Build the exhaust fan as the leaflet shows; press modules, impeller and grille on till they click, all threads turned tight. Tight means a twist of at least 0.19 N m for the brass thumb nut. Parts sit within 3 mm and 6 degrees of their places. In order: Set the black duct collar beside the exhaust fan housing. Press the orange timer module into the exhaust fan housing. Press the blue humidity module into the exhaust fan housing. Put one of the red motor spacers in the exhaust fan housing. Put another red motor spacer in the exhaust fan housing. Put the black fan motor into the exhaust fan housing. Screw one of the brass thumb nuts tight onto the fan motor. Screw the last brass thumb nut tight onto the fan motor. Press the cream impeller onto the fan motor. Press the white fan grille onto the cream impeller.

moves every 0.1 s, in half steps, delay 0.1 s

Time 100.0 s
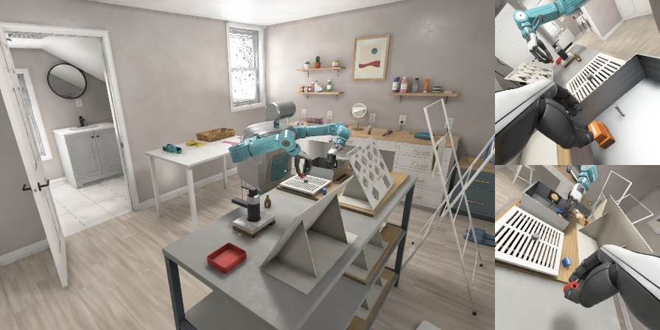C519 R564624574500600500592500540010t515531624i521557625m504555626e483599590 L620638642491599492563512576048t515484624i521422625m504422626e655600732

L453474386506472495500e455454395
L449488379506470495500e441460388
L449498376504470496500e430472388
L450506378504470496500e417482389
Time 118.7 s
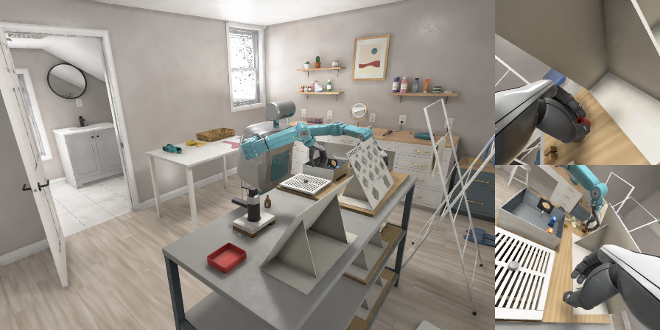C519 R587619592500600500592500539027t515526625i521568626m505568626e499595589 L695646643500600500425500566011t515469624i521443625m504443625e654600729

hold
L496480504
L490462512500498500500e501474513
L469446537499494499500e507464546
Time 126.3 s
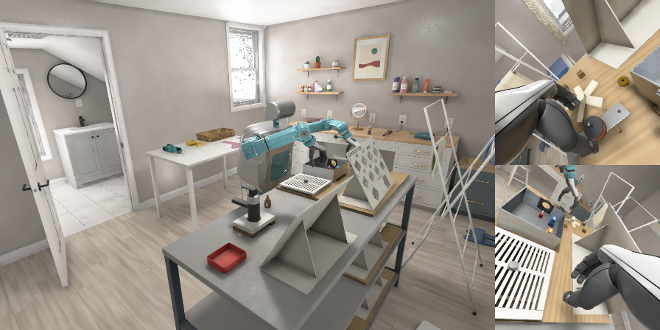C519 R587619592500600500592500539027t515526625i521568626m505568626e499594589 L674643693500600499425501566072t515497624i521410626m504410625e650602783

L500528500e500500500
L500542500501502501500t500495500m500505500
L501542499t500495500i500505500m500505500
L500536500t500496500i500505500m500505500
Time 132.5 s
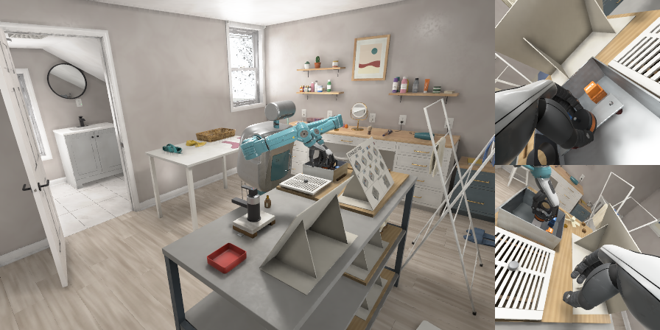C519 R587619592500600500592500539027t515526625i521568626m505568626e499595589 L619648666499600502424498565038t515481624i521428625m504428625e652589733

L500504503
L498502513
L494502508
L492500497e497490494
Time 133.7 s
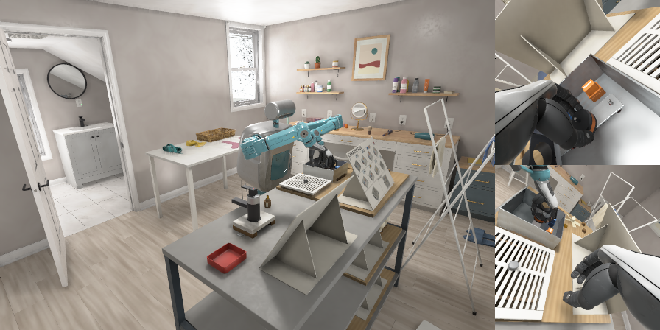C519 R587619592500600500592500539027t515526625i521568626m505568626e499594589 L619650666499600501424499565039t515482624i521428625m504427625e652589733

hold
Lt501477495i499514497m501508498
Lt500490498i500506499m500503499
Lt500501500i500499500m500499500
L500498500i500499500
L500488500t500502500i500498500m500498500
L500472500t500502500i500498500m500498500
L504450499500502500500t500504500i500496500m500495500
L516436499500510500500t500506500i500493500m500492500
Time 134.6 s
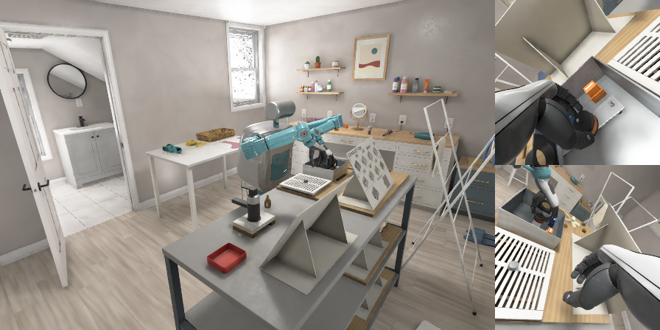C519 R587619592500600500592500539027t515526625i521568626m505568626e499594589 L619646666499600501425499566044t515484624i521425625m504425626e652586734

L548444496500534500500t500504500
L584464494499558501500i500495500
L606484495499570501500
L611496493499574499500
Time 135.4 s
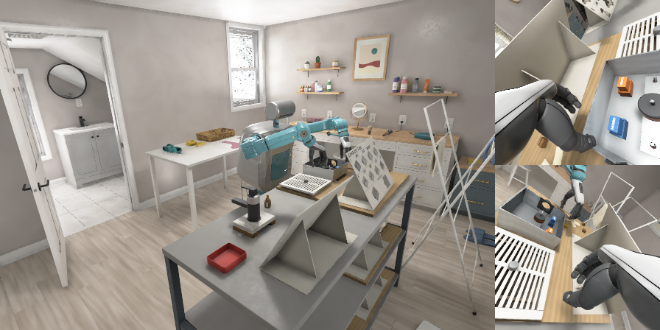C519 R587619592500600500592500539027t515526625i521568626m505568626e499594589 L654636663499600501495499600057t515489624i521418625m504418626e656599758

L561552496499542499500
L526570498500518497500e505528490
L504564502500504497500e503518503
L500544500
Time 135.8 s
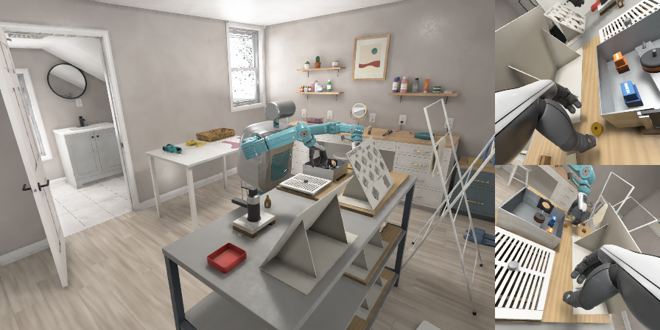C519 R587619592500600500592500539027t515526625i521568626m505568626e499595589 L664648663499600500520500598057t515489624i521418625m504417626e657605756

L500522500
hold
hold
hold
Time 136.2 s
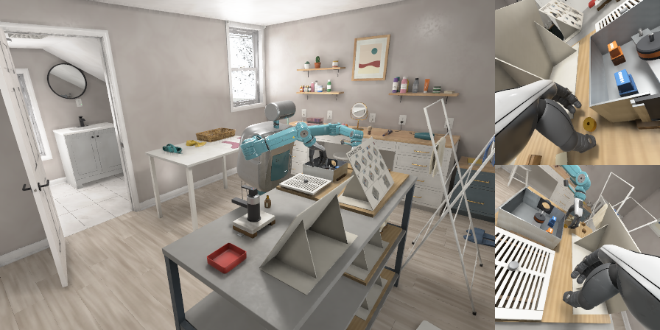C519 R587619592500600500592500539027t515526625i521568626m505568626e499595589 L664652663500600500520500598057t515489624i521418625m504417626e657606756

L499508499500502500500t500494500i500505500m501505500
L497518500i500510500m501510500
L497526500t500494500i500505500m500505500
L500526500t500496500i500505500m500506500
L500518500t500496500i500503500m500503500
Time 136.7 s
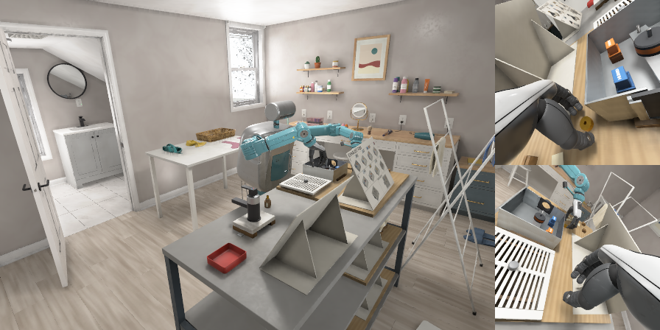C519 R587619592500600500592500539027t515526625i521568626m505568626e499595589 L664656662500600500520500598044t515483624i521425625m504425626e657608756

L500510500
Lt501500500i499500500m500501500
L500502500t501494499i500504499m500503499
Lt500499500i500501500m500501500
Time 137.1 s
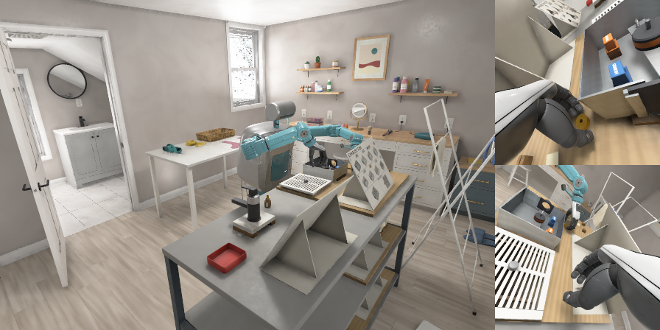C519 R587619592500600500592500539027t515526625i521568626m505568626e499595589 L664658662500600500520500598038t515481624i521427625m504428626e657609756

Lt500496500i500503500m500502500
Lt500490498i500507499m500503499
Lt500496500i500504500m500505500
L500504500t500497500i500504500m500505500
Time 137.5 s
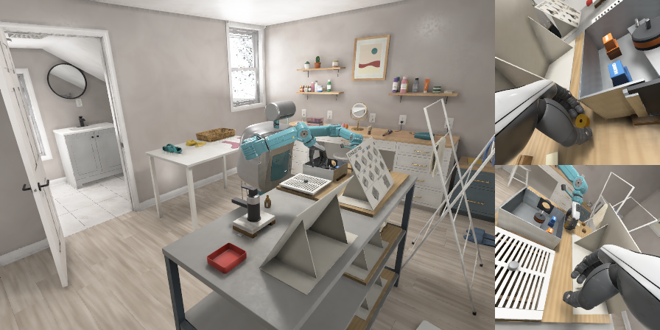C519 R587619592500600500592500539027t515526625i521568626m505568626e499595589 L664658662500600500520500598025t516472623i521434625m504432625e657609756

Lt500500501i500502501
Lt500498501i500503501m500505500
Lt500497500i500504500m500505500
Lt500496500i500501500m500505500
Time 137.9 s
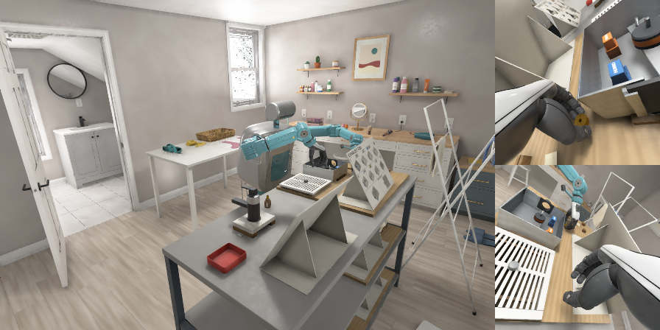C519 R587619592500600500592500539027t515526625i521568626m505568626e499595589 L664659662500600500520500598021t515472624i521436626m504437625e657609756

Lt500497499i500503499m500500499
Lt500490498i500507498m500502499
Lt501483495i499512496m500504497
Lt501482495i499512496m500506498
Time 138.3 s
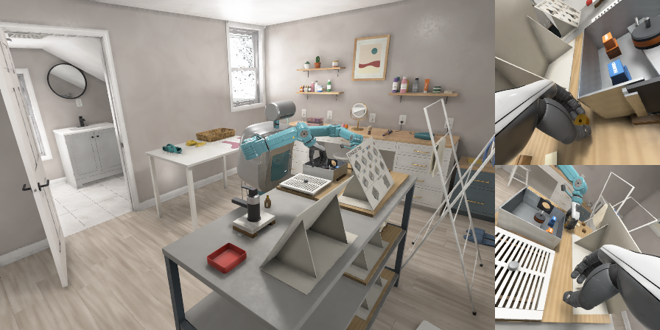C519 R587619592500600500592500539027t515526625i521568626m505568626e499595589 L664659662500600500520500598019t515471624i521437625m504437625e657609756

Lt501487497i499509498m500505499
Lt502488497
L500496500
L500490500i500509497m500505498
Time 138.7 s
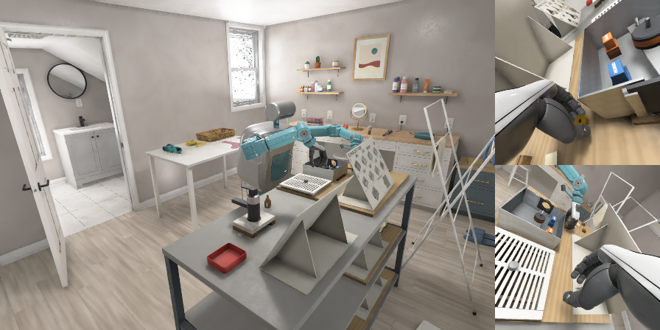C519 R587619592500600500592500539027t515526625i521568626m505568626e499595589 L664658662500600500520500598018t515471624i521438626m504437626e657609756

L500478500
L500466500
L499458499
L499458499
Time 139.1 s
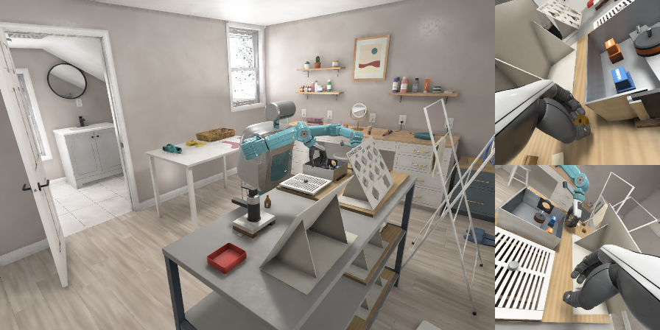C519 R587619592500600500592500539027t515526625i521568626m505568626e499595589 L664652662500600500520500598018t515471624i522438625m504438625e657607756

L500470500
hold
L500496500
hold
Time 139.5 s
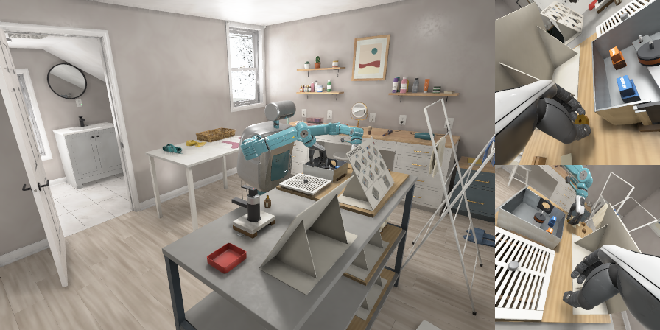C519 R587619592500600500592500539027t515526625i521568626m505568626e499595589 L664648662500600500520500598018t515471624i522438625m504438625e657605755

hold
L500478500e499484499
L499456501500504500500
L481438509500522500500
L462436518500542500500
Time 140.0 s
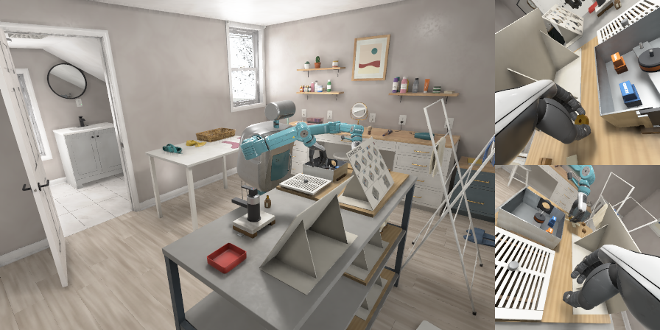C519 R587619592500600500592500539027t515526625i521568626m505568626e499595589 L662640663500600500526500596018t515471624i522438625m504438625e657602755

L445450526500560500500t502486496
L435472530500570500500t502484495i499510497m501505498
L431488534500576500500t502483494i499511496m501506497e501500486
L431496534500576500500t502482494e501500483
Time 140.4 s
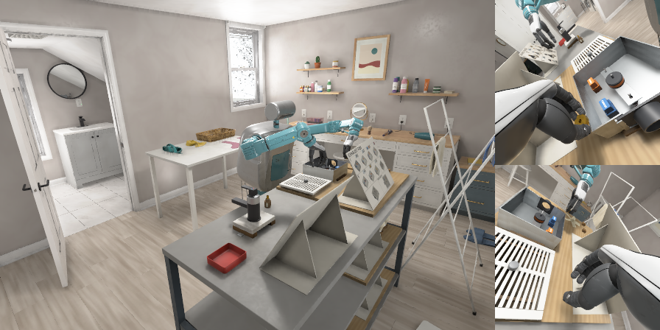C519 R587619592500600500592500539027t515526625i521568626m505568626e499595589 L650633669500600499568501574018t515470624i521438625m504437625e657601753

L431502534501576501500e501504477
L432510532501574501500e501510472
L436520528501570501500e501512472
L445530526501560501500e501518477
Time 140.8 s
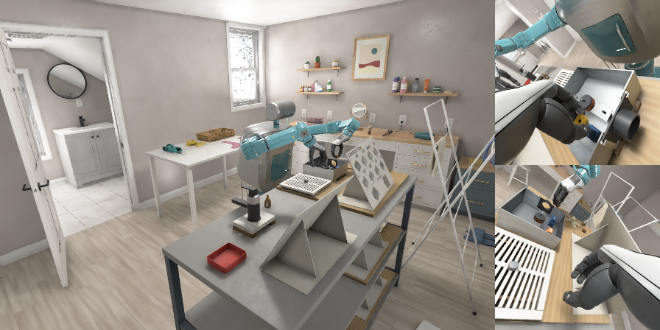C519 R587619592500600500592500539027t515526625i521568626m505568626e499595589 L636635676500600499596500530017t515470624i521439625m504438625e657603748

L460542518501544501500e501520483
L474548513500530503500t502484495i499510497m500506498
L487542507501516501500t502488497i499507498m500505498
L496530501
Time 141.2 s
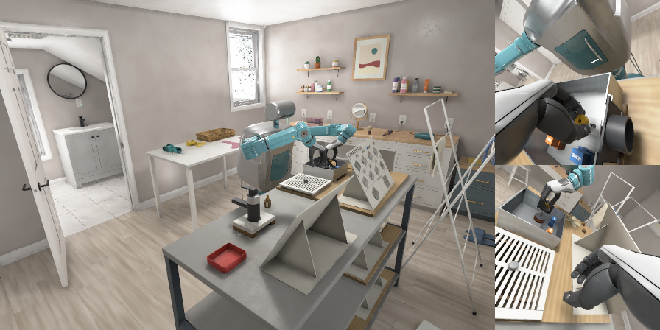C519 R587619592500600500592500539027t515526625i521568626m505568626e499595589 L630643679499600500600501506017t515470624i521438625m504437625e657607746

hold
L499504501
hold
hold
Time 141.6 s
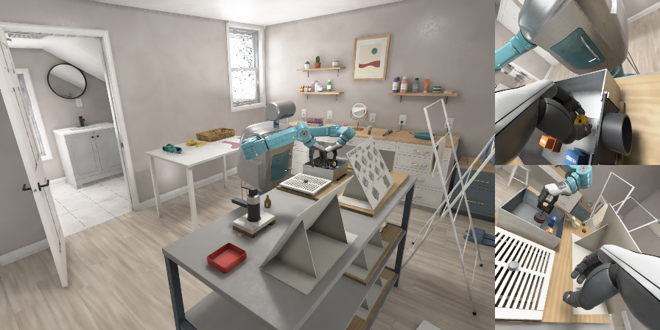C519 R587619592500600500592500539027t515526625i521568626m505568626e499595589 L629645679499600500600501506018t516471624i521438625m504438625e657608746

hold
L501502499
L501506499500500503500
L500508500
L500506500501500501500
L500506500
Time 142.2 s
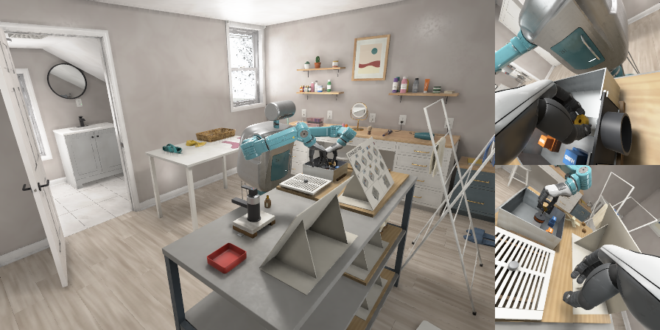C519 R587619592500600500592500539027t515526625i521568626m505568626e499595589 L630647679497600500600503506018t516471624i521438625m504438625e657609746

L500508500
L500508500
L500506500
hold
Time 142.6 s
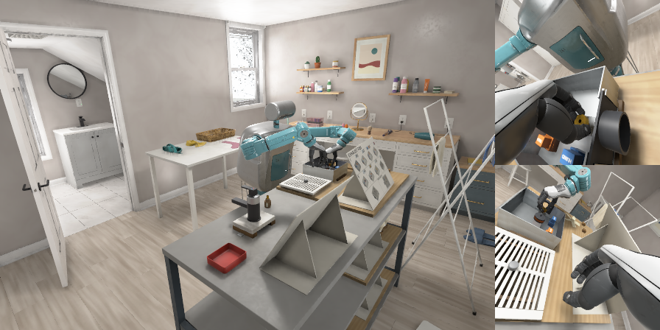C519 R587619592500600500592500539027t515526625i521568626m505568626e499595589 L630648679497600501600503506018t516471624i521438625m504438625e657609746

hold
hold
L500504500
L500508500
L500508500
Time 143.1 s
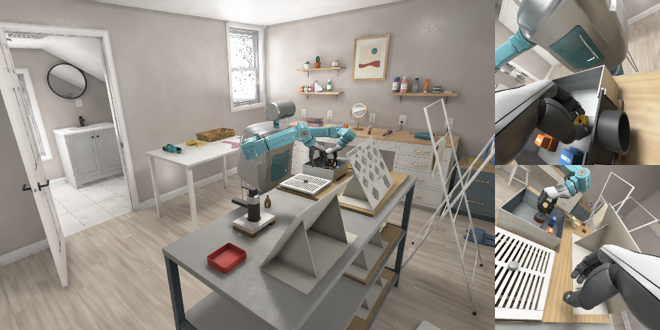C519 R587619592500600500592500539027t515526625i521568626m505568626e499595589 L630649679497600501600503506018t516471624i521438625m504438625e657610746

L500508500500502500500
L500506500500510500500
L503502500500522500500t500487496i500509497
L503502500500540500500t500485495i500510497e496496463
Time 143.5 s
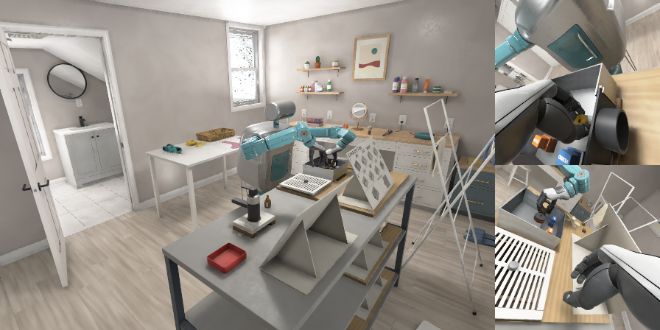C519 R587619592500600500592500539027t515526625i521568626m505568626e499595589 L629650679497600501600503501018t516470624i521438625m504438625e657611744

L503502500500554500500t500483495i499511497m500506498
L501502499500560500500i499511496
L501502499500556500500t500489497i499508497m501505498
L501502499499544499500t501487496i500509497m501506498e493494463
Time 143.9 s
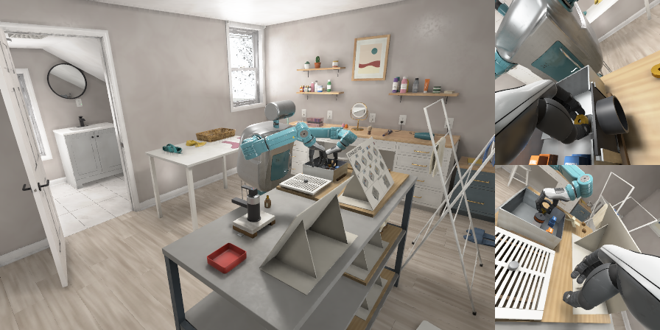C519 R587619592500600500592500539027t515526625i521568626m505568626e499595589 L630650679497600501593503464017t515470624i521438625m504437625e656610734

L500502500500528497500t501485496i500510497e495484477
L500502500501514499500t501483494i499511496m500507497
hold
Lt501485495i499510497
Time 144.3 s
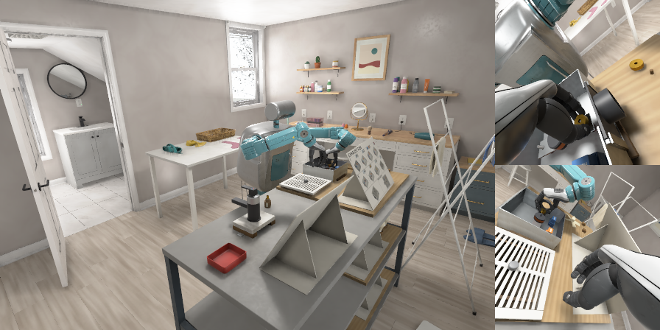C519 R587619592500600500592500539027t515526625i521568626m505568626e499595589 L630650679498600502585503448017t515470624i521439625m504437625e655608731

Lt501483495i500511497
hold
L499502499499500499500t501491498i499505498m500503499
L497502497497500497500t500500499i499500500m500501500
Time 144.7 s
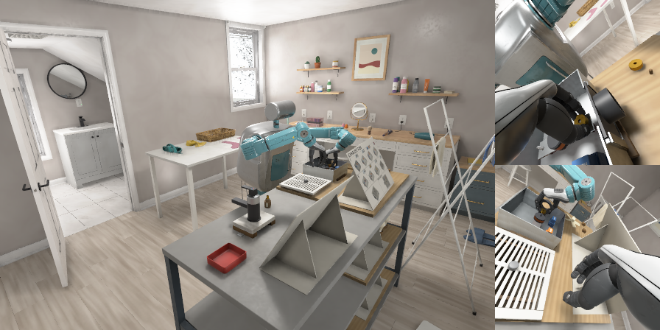C519 R587619592500600500592500539027t515526625i521568626m505568626e499595589 L630650679498600502585502447017t515470624i522439625m504438625e655608731

L497502497494500497500t500501500i499499500m500499500
L499500496t500501500i500498500m500498500
L496500498t500501500i500498500m500497500
L491500502t500502500i500498500m500497500
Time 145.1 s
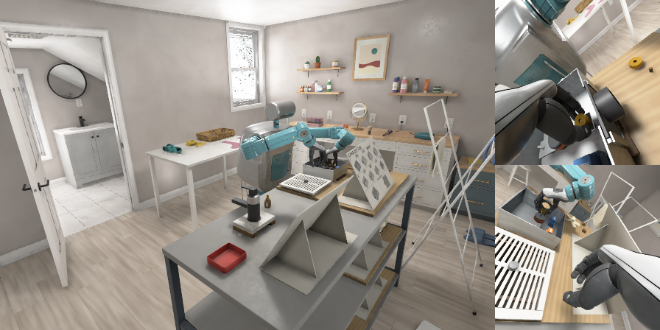C519 R587619592500600500592500539027t515526625i521568626m505568626e499595589 L630650679500600499585500447022t516473624i521436626m504436625e655608731

L482500501t499503500i500497500m500496500
L472500490t499502500
L465500491t498499499
L462500505
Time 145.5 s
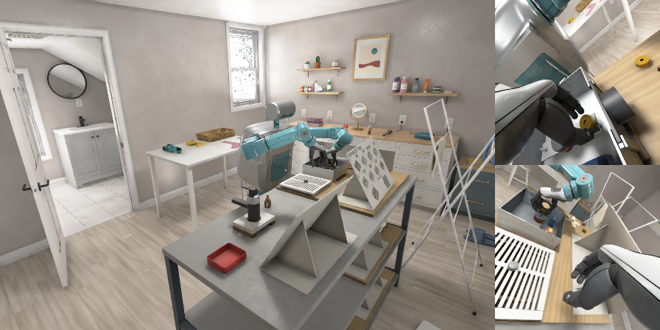C519 R587619592500600500592500539027t515526625i521568626m505568626e499595589 L625650678500600499585499448033t516481625i521433626m504432625e655608730

L471500521t499494499
L486500535t501492499e507496529
L504500537t504492499e508494536
L523502534t508493499
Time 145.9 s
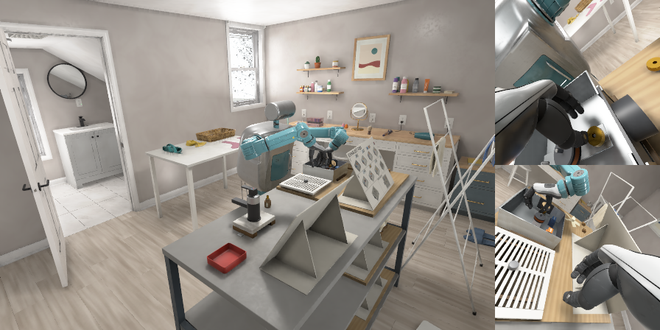C519 R586619592500600500592500539027t515526625i521568626m505568626e499595589 L621650683500600499585499447026t508473623i521433626m504432625e656608734

L536502519t509498500
L541504498t508503501
L531502477t505506502
L514502465t502508502
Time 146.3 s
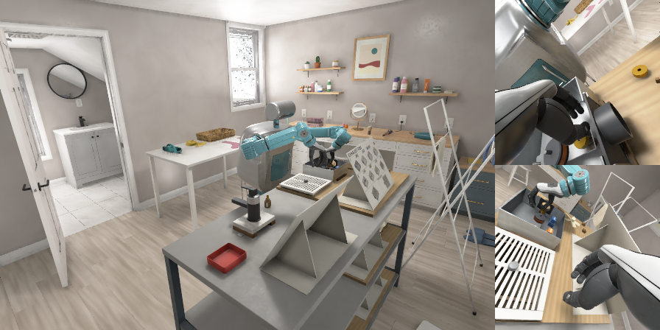C519 R587619592500600500592500539027t515526625i521568626m505568626e499595589 L628650683500600499585500447021t520468622i521433626m504432625e656609736

L496500463t498509502
L479502468t495509502
L465500483500500500500t493505501
L462500503t492499500
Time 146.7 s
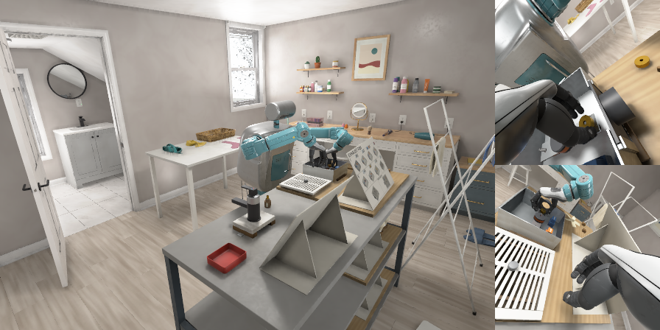C519 R587619592500600500592500539027t515526625i521568626m505568626e499595589 L625650678500600500585500448036t520483625i521433626m504432625e655609730

L471500521t493494499e504496516
L484500533t496490499
L503500538t501489499
L523502534t507489499
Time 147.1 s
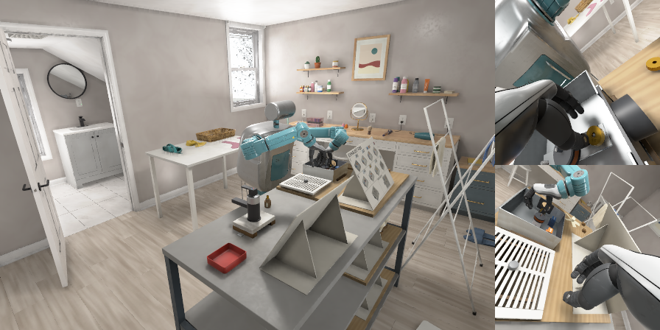C519 R586619592500600500592500539027t515526625i521568626m505568626e499595589 L621650682500600499585500447031t504478623i521433626m504432625e656608734

L537502520t512492500
L541502500t512500501
L532504479t510506502
L516502464t505510502
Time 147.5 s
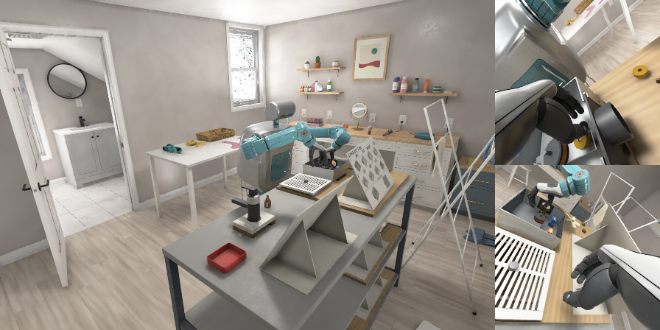C519 R587619592500600500592500539027t515526625i521568626m505568626e499595589 L628650684500600500585500447018t519465621i521433626m504432625e656609736

L497502462t500512503
L479502468t496511502
L467500482t494508502e495494480
L460500501t493502500
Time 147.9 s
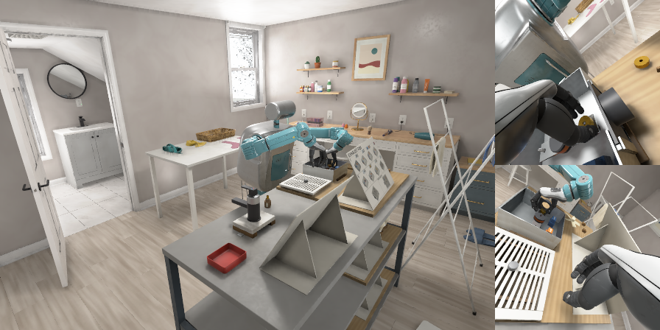C519 R587619592500600500592500539027t515526625i521568626m505568626e499595589 L625651678500600500585500448036t523484625i521433626m504432625e655609730

L468500521t492495499
L483500535t493488499
L503500538t498483498
L520500536t506482499
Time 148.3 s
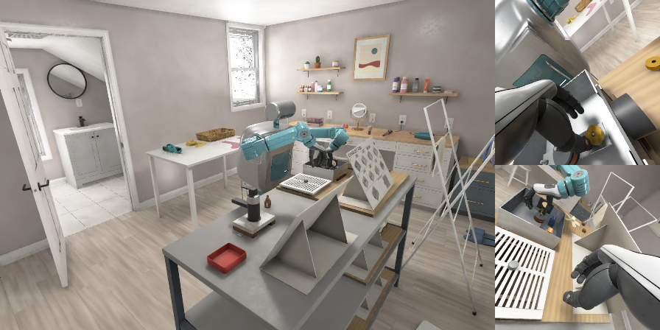C519 R586619592500600500592500539027t515526625i521568626m505568626e499595589 L621650682500600499585500447036t504483623i521433626m504432625e656609734

L533502521t511485499
L539502504t515488500
L537500490t521494501
L526500478t523500502
